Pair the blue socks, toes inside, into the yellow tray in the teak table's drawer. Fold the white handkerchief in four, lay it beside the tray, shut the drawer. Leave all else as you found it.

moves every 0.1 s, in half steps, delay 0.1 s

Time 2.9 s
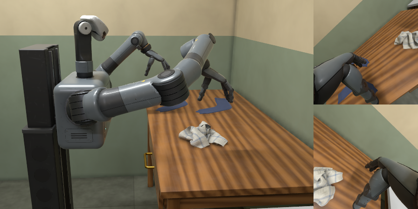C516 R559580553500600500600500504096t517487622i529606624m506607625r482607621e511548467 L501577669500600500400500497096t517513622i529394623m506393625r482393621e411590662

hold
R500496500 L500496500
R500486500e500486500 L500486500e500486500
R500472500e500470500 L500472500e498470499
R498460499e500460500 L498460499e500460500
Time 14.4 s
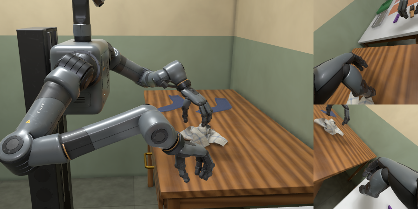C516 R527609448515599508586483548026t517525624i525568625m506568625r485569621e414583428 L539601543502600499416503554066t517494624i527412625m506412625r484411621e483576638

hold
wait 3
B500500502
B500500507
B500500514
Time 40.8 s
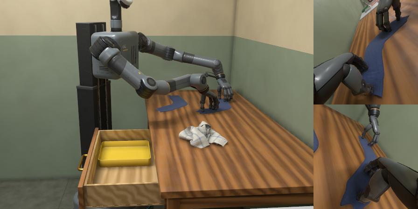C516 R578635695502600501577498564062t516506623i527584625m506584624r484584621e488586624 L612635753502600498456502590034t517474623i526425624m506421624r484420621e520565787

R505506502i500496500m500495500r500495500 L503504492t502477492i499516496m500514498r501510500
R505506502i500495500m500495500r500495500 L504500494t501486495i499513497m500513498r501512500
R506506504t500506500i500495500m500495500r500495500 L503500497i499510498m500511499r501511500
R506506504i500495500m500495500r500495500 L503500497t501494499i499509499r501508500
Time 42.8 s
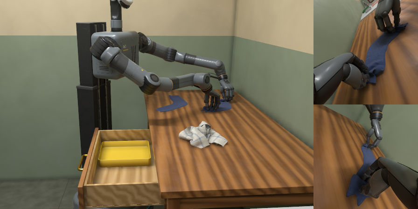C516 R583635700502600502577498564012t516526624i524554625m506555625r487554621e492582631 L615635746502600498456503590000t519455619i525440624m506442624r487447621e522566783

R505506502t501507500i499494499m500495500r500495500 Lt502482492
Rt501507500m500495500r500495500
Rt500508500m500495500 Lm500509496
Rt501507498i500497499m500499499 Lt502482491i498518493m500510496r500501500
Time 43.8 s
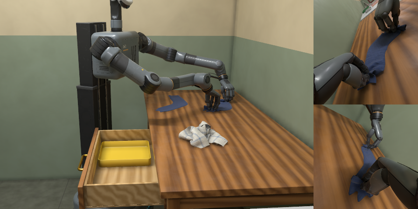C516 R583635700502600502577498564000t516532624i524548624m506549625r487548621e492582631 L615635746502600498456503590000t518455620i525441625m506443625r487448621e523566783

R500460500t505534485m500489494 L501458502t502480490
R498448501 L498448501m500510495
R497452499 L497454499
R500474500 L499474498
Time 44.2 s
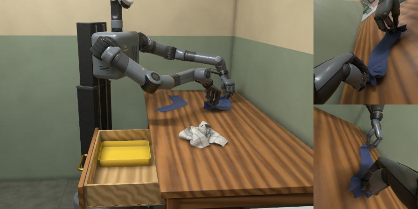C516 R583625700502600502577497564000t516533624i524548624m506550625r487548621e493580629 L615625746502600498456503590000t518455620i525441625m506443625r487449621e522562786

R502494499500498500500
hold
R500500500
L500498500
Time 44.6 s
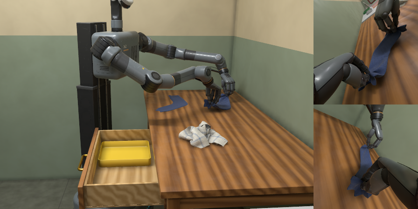C516 R584624700502600502577498564000t516533624i524548624m506550625r487548621e493580629 L616624746502600498456503590000t518455620i525441625m506443625r487449621e522562786

hold
hold
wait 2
R479472502500498500500 L472474506500496500500
R459448505500494500500 L445446513500492500500e452446564
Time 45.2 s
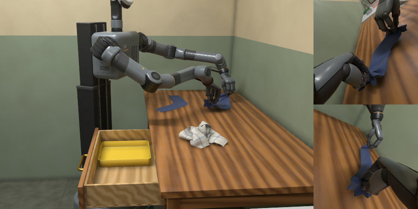C516 R583624700502600502576498564000t516533624i524548624m506550625r487548621e493580627 L615624746502600497456503590000t518455620i525441625m506443625r487449621e519560789

R450440504499492498500e498494460 L432438513500492500500
R448446505500492500500e504480454 L430444512500492500500
R448460505501490502500e499484460 L426458513500492500500r500501500
R445474506501490502500e496490463 L420472516498490501500
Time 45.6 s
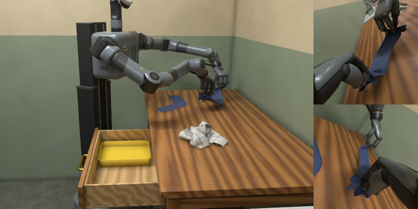C516 R572611701503600502573497569000t516533624i524548624m506550625r487548621e493578618 L600611749502600498450503587000t518455620i525441625m506444625r487449621e506542802

R438484507501490502500e491498465 L416482515498490501500
R436492505499488503500 L411490508499492503500
R436496505500488500500 L408496505501492502500e478350453
R434496506500488500500 L406496512501490502500e463388460
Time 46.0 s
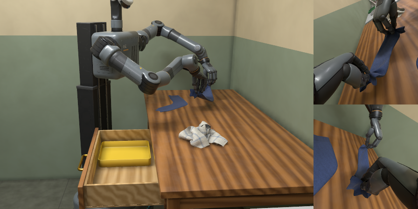C516 R559608703502600502566497575000t516533624i524549624m506550625r487548621e490579611 L581608751502600498445503583000t518455620i525441625m506444625r487450621e498510798

R434496506501488502500 L410492522500486500500e443426479
R433496511499488503500 L408494523500488500500e434452491
R434504513498490501500 L411502519499490503500e435470499
R438512511500492500500 L418512516499492503500e442486505
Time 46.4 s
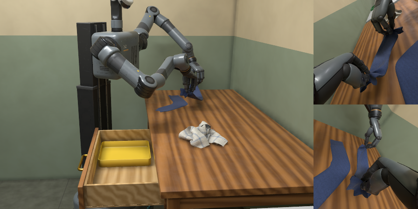C516 R544607705502600502560497580000t516533624i524549624m506550625r487548621e486582607 L560607755503600498436503577000t518455620i525441625m506444625r487450621e485498795

R444526511 L431526516e454500509
R447538514501498502500 L442538516e469512514
R450546515 L448546516501500502500e479520517
R450548515 L450548515
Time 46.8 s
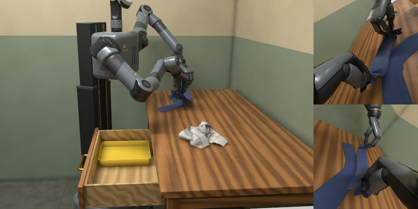C516 R531614707502600503557497582000t516533624i524549624m506550625r487548621e480588606 L545614759502600498434503575000t518455620i525441625m506444625r487450621e476500798

R456548513 L456548515
R463548510 L464548512
R477548507 L477548507
R489548504 L488546502
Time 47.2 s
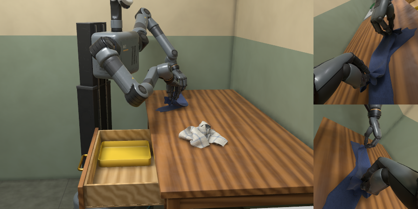C516 R522625710501600502557497582000t516533624i524549624m506550625r487548621e474593606 L536625761502600498434503575000t518455620i525441625m506444625r487450621e477505801

R494532502 L494532502
hold
R499502498 L498500501
hold
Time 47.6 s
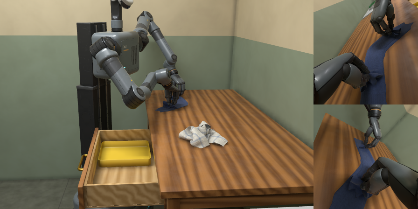C516 R522630711501600502557497582000t516533624i524549624m506550625r487548621e473594607 L535630762502600498434503575000t518455620i525441625m506444625r487450621e479508802

hold
hold
hold
R503500501 L502500499
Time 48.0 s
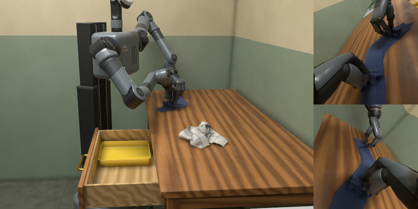C516 R522630710501600502557497582000t516533624i524549624m506550625r487548621e473594607 L535630762502600498434503575000t518455620i525441625m506444625r487450621e479508802

hold
hold
hold
hold
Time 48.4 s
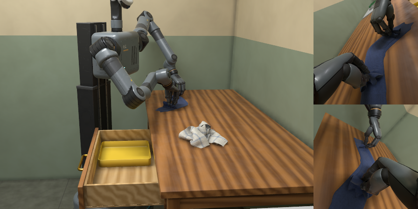C516 R522630711501600502557497582000t516533624i524549624m506550625r487548621e473594607 L535630762502600498434503575000t518455620i525441625m506444625r487450621e479508802

R497500499t504531487i499484492m500491495r500501500 Lt502483492i499517493m500508496r500498500
R497500497t502513496i500501500m500506500r499509501 L499498503t500500499i500503498m500496499r499491501
R495500493t501486501i502526503m500530503r498527502 L498498507t499525503i502484500m500481500r498473501
R493500492t501474500i503532501m500533501r497535500 L498500511t498537504i502477500m500476500r497470500e482506505
R490500491t501468500i503532499m500526499 L497500514t499537503i502475501m500479501r498479499e481508505
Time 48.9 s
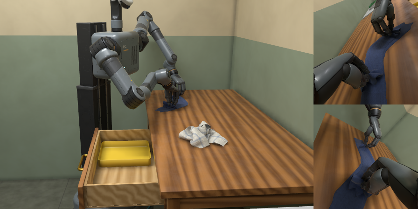C516 R521630710501600502557497582015t517531624i525561627m506565627r486564623e472595606 L535630763502600498434503575013t518464622i525435625m506434624r486434623e477509803

R488500490t500481499i502516498r499514498 L497500514t499520501i501485500m500486500r499490499e482506505
R488500490t500493499i501509498m500507498r499507499 L498500516r499494499
R489500489i500503499m500504499 L497500514
R489498489r500502500 L497500514
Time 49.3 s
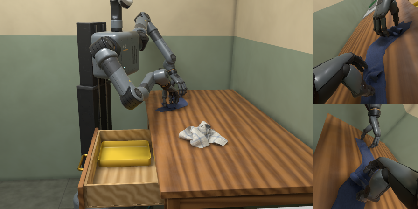C516 R519630708501600502557497582061t517506623i527584625m506584625r484585621e470595604 L535630766502600498434503575060t517492624i527415625m506416625r484418621e474510803

R489500489 L498500516
R489500487 L498498516i500501500
R489498489 L498498516
R490494491 L499494513
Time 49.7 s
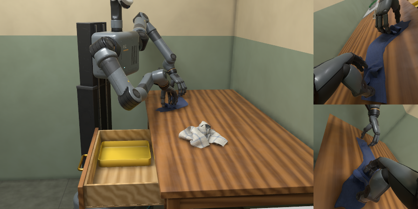C516 R516630705501600503557497582063t517506623i527586624m506586625r484587621e467595601 L534630769502600498434503575061t517492624i527415625m506415625r484415621e471510804

R492488490 L497488510
R497482486500502500500 L505482496502504499500
R502480478500506500500 L514478482500510500500
R509484462500512500500 L532480460500516500500
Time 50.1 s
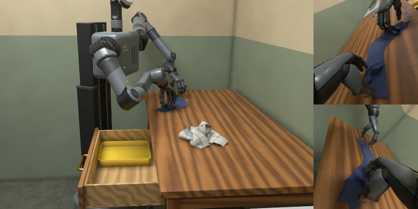C516 R515627702502600502558497581063t517506623i527586624m506586625r484587621e466594598 L535627770502600498436503576060t517492624i527415625m506415625r484415621e470509803

R513490446500520500500 L548484441500522500500
R517496433500524500500 L558488427500528500500
R520500428500524500500 L562492423500532500500
R518500429500524500500 L564492420500532500500
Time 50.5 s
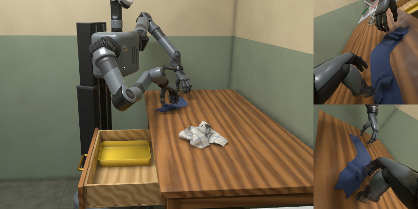C516 R518625689502600502570497571063t517506623i527586624m506586625r484587621e458592590 L546624756501600498451503587060t517492624i527415625m506415625r484415621e484512803

R518500431498524501500 L564492420499530498500
R518502429498526501500 L562492421499530498500
R518500429500526500500 L563490420499532498500
R518500429500526500500 L564490420499532498500
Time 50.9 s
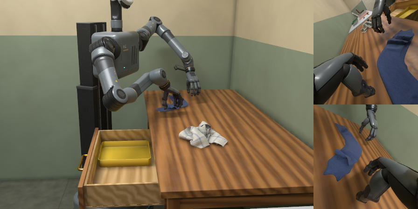C516 R522625673502600502583497556063t517506623i527586624m506586625r484587621e450590584 L560622739500600497474503596060t517492624i527415625m506415625r484415621e501520801

R519502426500526500500 L564492420500532500500
R519502426499524498500 L562492421500530500500
R518500429497524499500 L562492423499530498500
R518500429498526501500 L562492422499532498500
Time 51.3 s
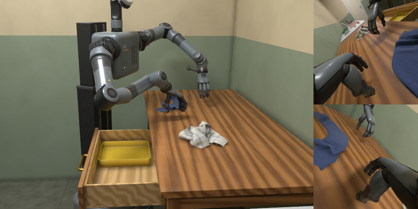C516 R527626657503600501592497539063t517506623i527586624m506586625r484587621e442587579 L574620721500600497498503600060t517492624i527415625m506415625r484415621e519530792

R517500433500524500500e478482483 L557492427499530498500
R511500457500514500500 L535494452500518500500
hold
hold
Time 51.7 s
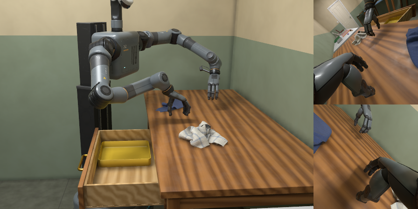C516 R530626645502600501596497526063t517506623i527586624m506586625r484587621e439585577 L584619708499600497516503599060t517492624i527415625m506415625r484415621e529536783

L498500505
hold
hold
hold
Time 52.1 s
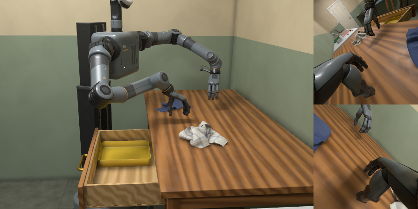C516 R529625646503600501596497526063t517506623i527586624m506586625r484587621e439585577 L584619709499600497515503599060t517492624i527415625m506415625r484415621e529536783

L499500498
R498500501
hold
hold
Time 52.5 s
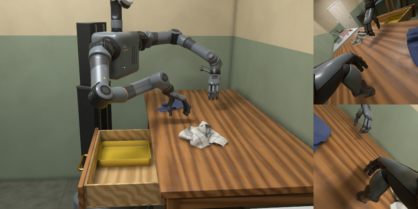C516 R529626646503600501596497527063t517506623i527586624m506586625r484587621e439585577 L584619709499600497515503599060t517492624i527415625m506415625r484415621e529536783

L500500500
L499500503 B499500503
B496500513
B491500528
R500498504 B486499544
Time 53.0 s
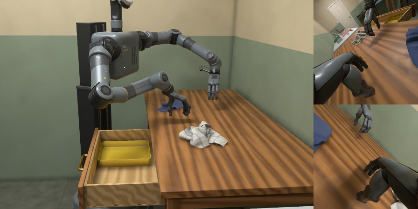C516 R530626648502600501596497529063t517506623i527586624m506586625r484587621e441585578 L583620712499600497513503599060t517492624i527415625m506415625r484415621e524536787

L498498505 B482499556
L498498507 B479499564
B477499568
B477498571
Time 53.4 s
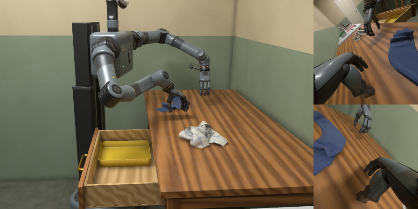C516 R528626669502600501589497545063t517506623i527586624m506586625r484587621e454585584 L569620742500600497495503600060t517492624i527415625m506415625r484415621e496536805

R500500500 B477498572
B478498567
B480499558
B483499548
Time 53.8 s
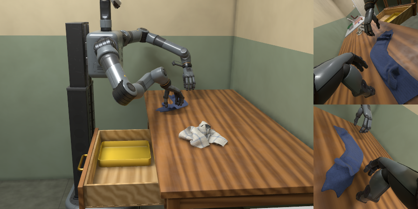C516 R521626693502600502577497563063t517506623i527586624m506586625r484587621e467585594 L545619773501600497474503596060t517492624i527415625m506415625r484415621e461536819

R500500496 B487499538
L502500496 B492500525
R502500498 B497500510
R505502497 L505502497
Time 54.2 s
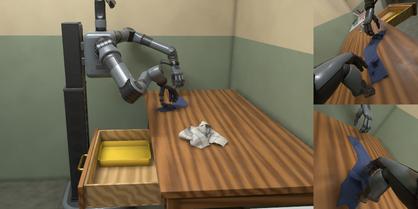C516 R516625703502600502571497571063t517506623i527586624m506586625r484587621e472585598 L532619785501600497464503593060t517492624i527415625m506415625r484415621e447536822

hold
R500500498
hold
hold
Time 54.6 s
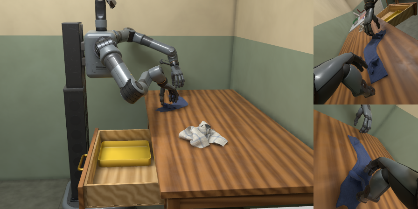C516 R516626703502600502571497571063t517506623i527586624m506586625r484587621e471585598 L533619784501600497464503593060t517492624i527415625m506415625r484415621e448536822

hold
hold
R502514502t500499500i500502500m500502500r500502500
R501526506t500493500i501507500m500507500r499507500
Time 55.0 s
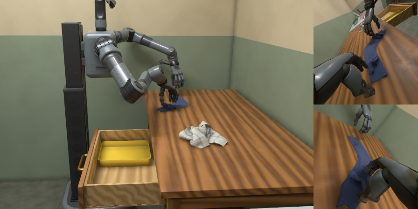C516 R516626703502600502571497571063t517506623i527586624m506586625r484587621e471585598 L533619784501600497464503593060t517492624i527415625m506415625r484415621e448536822

R499530508500498500500m500507500
R499530508
R501530508i500502500r500502500
R501528506m500501500
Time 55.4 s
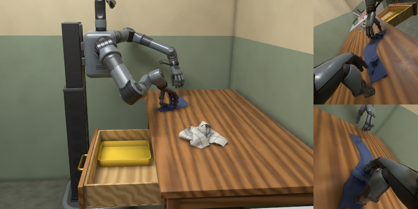C516 R516633705502600502570498571077t517500623i528593624m506593625r483593621e470588600 L532619784501600497464503593060t517492624i527415625m506415625r484415621e448536822

R499516504
R498508500
hold
Rm500502500
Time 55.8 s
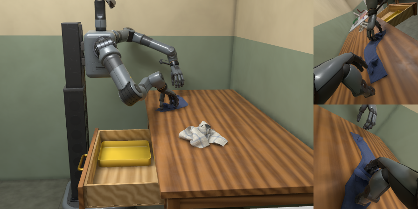C516 R517635705503600502570497571077t517499623i528593625m506593624r483594621e470589601 L532619784501600497464503593060t517492624i527415625m506415625r484415621e448536822

hold
Rt500506500i499494500m500495500r500496500
hold
Rt500507500r500496500
Rt500507500i499494500m500495500r500496500
Rt500507500i499494500m500495500r500496500
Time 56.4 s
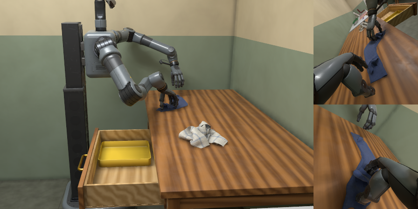C516 R517635705502600502570497571069t517504623i527589624m506589624r484589621e470589601 L532619785501600497464503593060t517492624i527415625m506415625r484415621e448536822

Rt500507500i499494500m500495500r500496500
Rt500506501i499494501m500495501r500495500 L502500498
Rt500506501i499494501m500495501r500495500
Ri499495500m500495500r500495500
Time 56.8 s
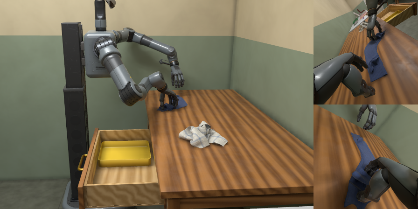C516 R517634706502600503570497571059t516509624i527584625m506584624r484584621e470589601 L532619784501600497464503593060t517492624i527415625m506415625r484415621e448536822

Rm500495500r500495500
Ri500496500m500495500r500495500
Rt501504500i500495500m500495501r500495500
Rm500496500r500495500
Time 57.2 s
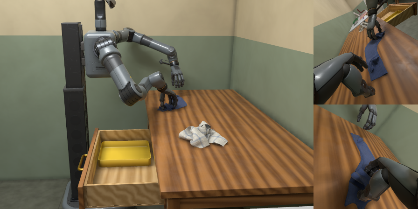C516 R517634706502600502570497571053t516511624i527580625m506579624r485578621e470589601 L533619784501600497464503593060t517492624i527415625m506415625r484415621e448536822

Ri500495500m500495500r500495500
Rt500505500i500495500m500495500r500495500 L500500500
Ri500495500m500495500r500494500 L500500502
Ri500495500m500495500r501494500
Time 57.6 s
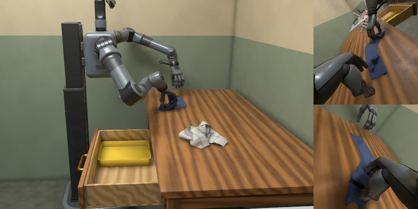C516 R517634706502600503570497571045t516514624i526576625m506574624r485572621e470589601 L532619784501600497464503593060t517492624i527415625m506415625r484415621e448536822

Rt501505500i499494500m500495500r501494500
Rt501506500m500495500r501494500
Ri499494500m500496501r501494500
Rt500506500i499494500m500496501r501494500
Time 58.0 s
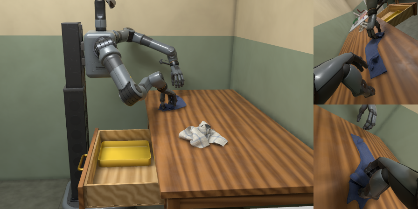C516 R517634706502600503570496571037t517517624i526573625m506569624r486565621e470589601 L532619785501600497464503593060t517492624i527415625m506415625r484415621e448536822

Rt500506500i499493500m500495500r501494500
Rt500506500i499493500m500494500r501494500
Rt500507500i499493500m500494500r501494500
Rt500507499i499492499m500495500r501494499
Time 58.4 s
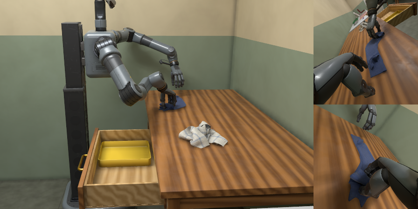C516 R517634706503600503570496571024t517524624i525566626m506563625r487557622e470589601 L532619785501600497464503593060t517492624i527415625m506415625r484415621e448536822

Rt500507500i499492499m500494500r501494499
Rt500507500i499492499m500495500r501494500
Rm500495500 L500500498
Rt500507500i499494500m500495500r500495500
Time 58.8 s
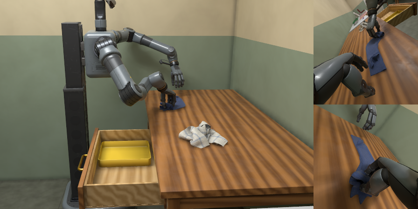C516 R517634706503600503570496571011t517530624i525559625m506557625r487551621e470589601 L532619784501600497464503593060t517492624i527415625m506415625r484415621e448536822

Rt500508499i499494500m500495500
Rt500508499i499494499m500495500
Rt500508499i500498499m500495500
Rt500503499i500499499m500494499
Rt501510497i499494498m500497498
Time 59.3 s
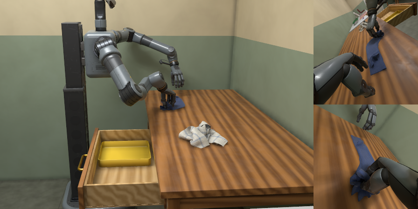C516 R517634706503600503570496571004t517534625i524555625m506553625r487547621e470589601 L532619784501600497464503593060t517492624i527415625m506415625r484415621e448536822

Rt502522492i499486496m500494497
Rt504532486i498481492m500492495
R500498500498498502500t504534484i498481491m500490495
R505478507
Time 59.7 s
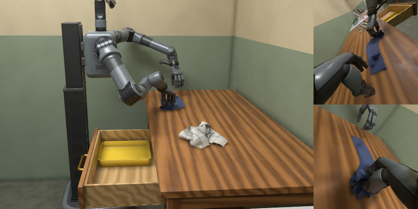C516 R517634706502600502570497572000t516536624i524552625m506553625r487547621e470589601 L532619784501600497464503593060t517492624i527415625m506415625r484415621e448536822

R512462516497494504500t505532485
R516454525495488505500
R524456532491484507500
R528458541489478508500
